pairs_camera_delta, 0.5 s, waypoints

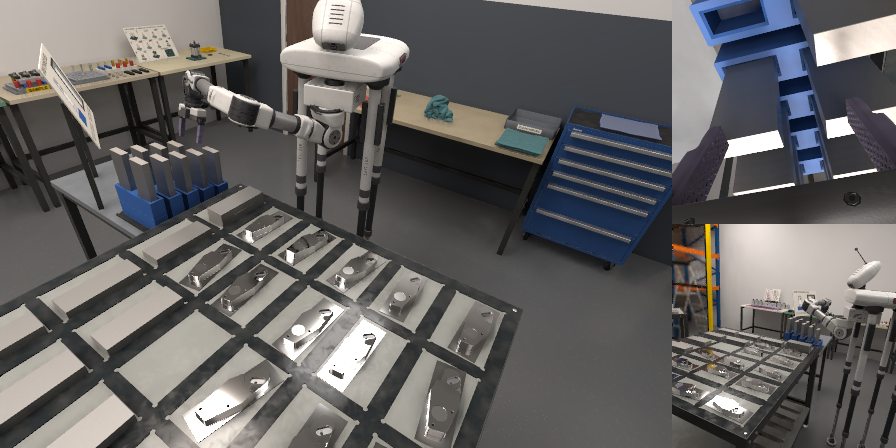R -596 -356 1517, -22 91 35, 83 36 -42, 96. Base. Camera 820, 6 -81 -58

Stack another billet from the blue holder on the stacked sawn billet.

position x=-44 y=+28 z=+64 rotation rx=-16.8 ry=-7.5 rz=+9.3
